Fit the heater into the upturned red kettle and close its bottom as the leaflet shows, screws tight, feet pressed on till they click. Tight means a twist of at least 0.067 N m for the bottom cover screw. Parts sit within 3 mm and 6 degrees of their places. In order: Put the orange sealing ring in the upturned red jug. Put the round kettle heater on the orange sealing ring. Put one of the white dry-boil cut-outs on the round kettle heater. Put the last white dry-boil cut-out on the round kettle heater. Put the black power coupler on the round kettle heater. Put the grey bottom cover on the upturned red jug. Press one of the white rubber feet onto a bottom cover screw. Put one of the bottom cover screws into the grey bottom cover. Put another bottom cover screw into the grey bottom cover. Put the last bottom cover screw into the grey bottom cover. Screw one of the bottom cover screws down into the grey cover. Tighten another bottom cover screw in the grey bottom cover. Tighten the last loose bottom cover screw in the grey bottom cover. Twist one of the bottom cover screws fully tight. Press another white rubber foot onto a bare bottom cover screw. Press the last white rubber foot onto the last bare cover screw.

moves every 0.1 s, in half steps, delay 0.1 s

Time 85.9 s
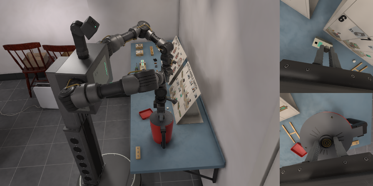C537 R512756525500600500493500400048e493652477 L531774649500600500542500409016e487673677

hold
R500500500
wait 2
R498470499
R494442494502494501500
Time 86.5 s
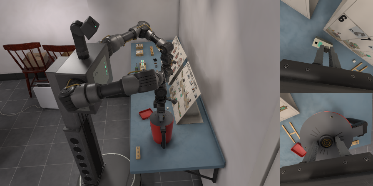C537 R512756525500600500492500400050e493652477 L531774649500600500542500409016e487673677

R480440480502468501500
R464456464500440500470
R451470451500422500500
R447480446499416502500e478454457
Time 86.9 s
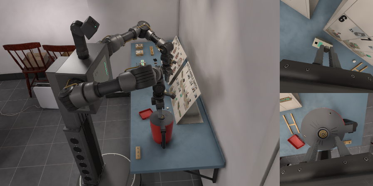C537 R508745521500600500515500401050e490642471 L531774649500600500542500409016e487673677

R445486445499412502500
R444494446499414502500
R444512446500418500500
R444532446500424500500
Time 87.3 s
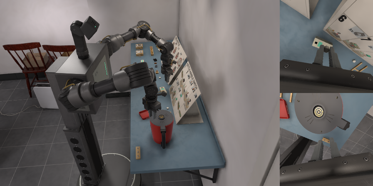C537 R496742510500600500571500429020e486634462 L531774649500600500542500409016e487673677

R446556447499434502500e506532466
R453574452499442502500e515566462
R455584456500450500500e518594452
R458586458500458500500e512610446
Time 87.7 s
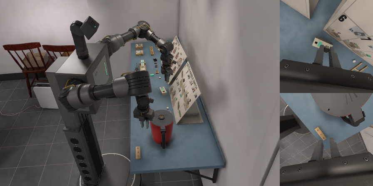C537 R485753499500600499596500473020e487642453 L531774649500600500542500409016e487673677

R457588457500464500500e504610450
R457588457500470500500e495618446
R462588463500474500500e483624443
R468590469500480500500e477616451
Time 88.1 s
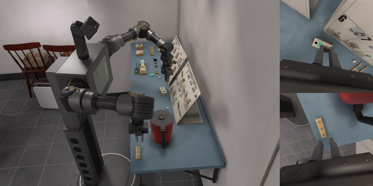C537 R475774489500600500600500503020e487673439 L531774649500600500542500409016e487672677

R482576481500490500500e481586475
R493556493
R498530499
hold
